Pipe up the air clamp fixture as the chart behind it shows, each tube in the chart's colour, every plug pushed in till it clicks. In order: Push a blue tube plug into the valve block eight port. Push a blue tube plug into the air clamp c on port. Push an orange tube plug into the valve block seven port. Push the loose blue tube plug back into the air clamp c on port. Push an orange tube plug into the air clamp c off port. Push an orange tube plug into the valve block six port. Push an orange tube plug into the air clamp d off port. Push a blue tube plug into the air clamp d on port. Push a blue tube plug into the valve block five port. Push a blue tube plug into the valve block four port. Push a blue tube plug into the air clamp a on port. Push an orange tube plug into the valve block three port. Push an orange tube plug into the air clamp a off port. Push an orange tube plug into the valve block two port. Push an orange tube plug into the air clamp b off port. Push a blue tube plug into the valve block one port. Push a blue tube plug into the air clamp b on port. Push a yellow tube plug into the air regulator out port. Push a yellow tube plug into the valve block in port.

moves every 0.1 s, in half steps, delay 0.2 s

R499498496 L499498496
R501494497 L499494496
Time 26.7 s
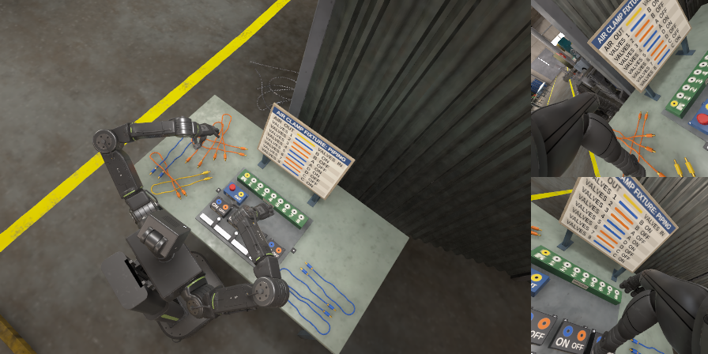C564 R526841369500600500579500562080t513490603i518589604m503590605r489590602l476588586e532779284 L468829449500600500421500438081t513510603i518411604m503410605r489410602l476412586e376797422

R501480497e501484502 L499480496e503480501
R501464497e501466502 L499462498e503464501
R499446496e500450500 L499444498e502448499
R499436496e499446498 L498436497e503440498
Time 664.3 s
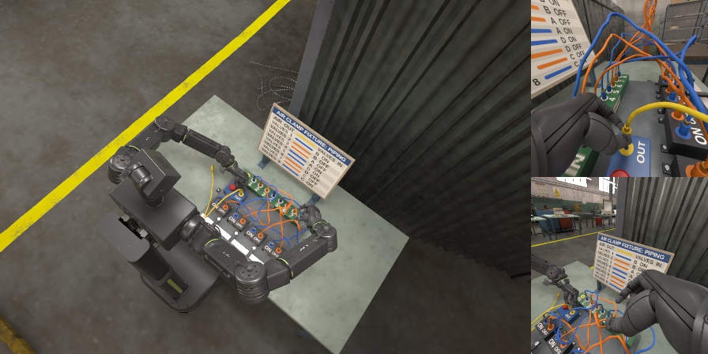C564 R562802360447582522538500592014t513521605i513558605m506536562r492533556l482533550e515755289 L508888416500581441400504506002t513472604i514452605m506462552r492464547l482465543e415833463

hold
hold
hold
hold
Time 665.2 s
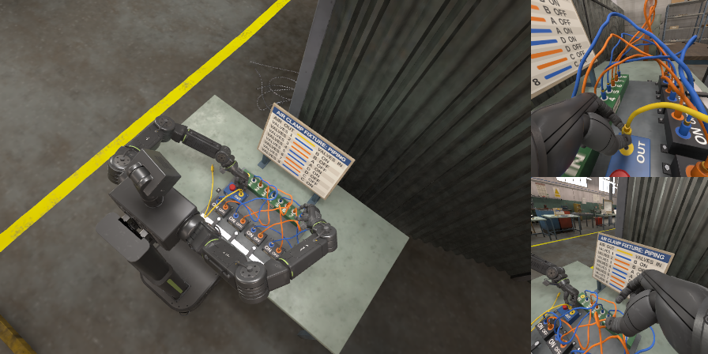C564 R561802360447582522538500592014t513521605i513558605m506536562r492533556l482533550e515755289 L508888416500581441400504506002t513472604i514452605m506462552r492464547l482465543e415833463

L499508499
L499506499
L499506499
L497506500
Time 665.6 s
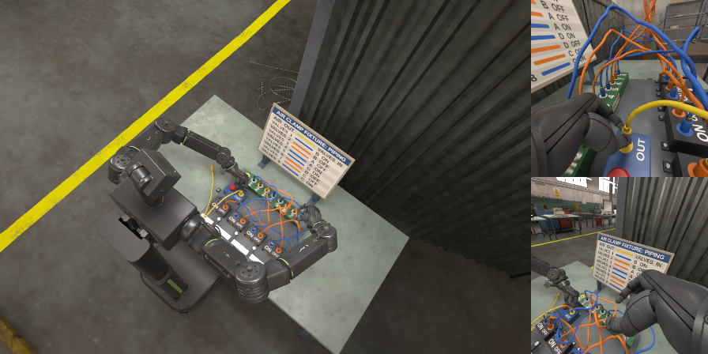C564 R562802360447582522538500592014t513521605i513558605m506536562r492533556l482533550e515755289 L508891416500581441400504506002t513472604i514452605m506462552r492464547l482465543e416835462

L497504500
hold
hold
L497502503490490504500
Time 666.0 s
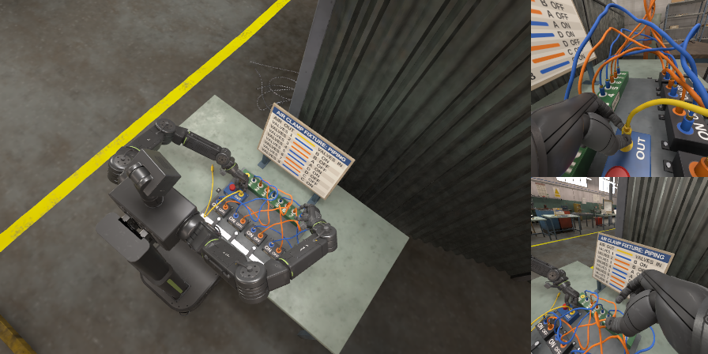C564 R561802360447582522538500592014t513521605i513558605m506536562r492533556l482533550e515755289 L508892416500580441400504506002t513472604i514452605m506462552r492464547l482465543e416836461

L496504507479480507500
L496510507480482506500
L494514506
L494518503496496501500t503473487
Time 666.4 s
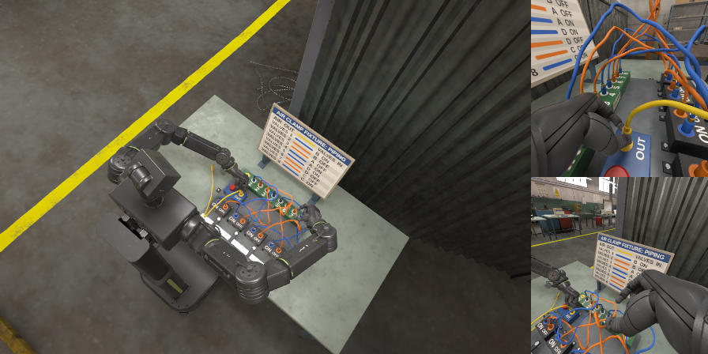C564 R561802360447582522538500592014t513521605i513558605m506536562r492533556l482533550e516755289 L508892416500579439400503503002t513472604i514452605m506462552r492464547l482465543e415837461

L494522500
L496522499
L496524499
L494522497
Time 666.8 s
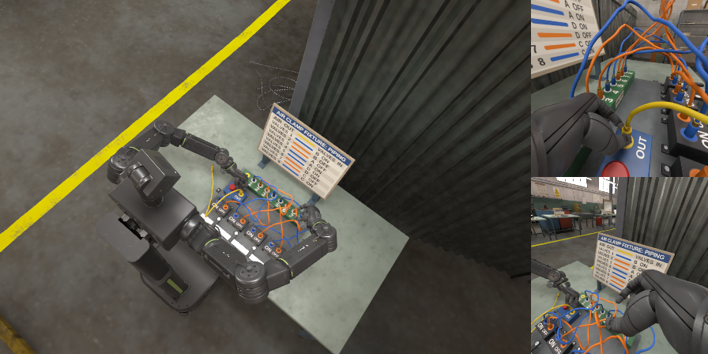C564 R561802360447582522538500592014t513521605i513558605m506536562r492533556l482533550e516755289 L508894417503574433400501496002t514472604i514452605m506462552r492464547l482465543e414840460

hold
hold
hold
L497500497t500475488
